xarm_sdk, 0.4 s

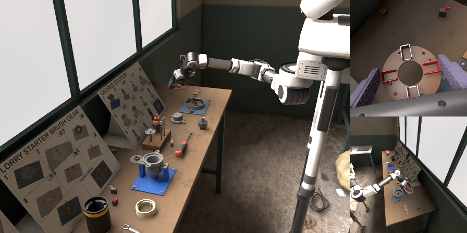R 865 -222 109, 53 -34 -78, -56 -83 -3, 94. Base. Camera 187 1330 793, 36 -81 -47, -92 -40 -3
arm.set_servo_cartesian([865.0, -221.8, 109.1, -178.0, -38.9, -35.6])
arm.set_gripper_position(727)
base.move(0.0, 0.0, 0.0)

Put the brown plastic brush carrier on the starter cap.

arm.set_servo_cartesian([781.7, -200.9, 91.9, -176.4, -39.3, -10.4])
arm.set_gripper_position(654)
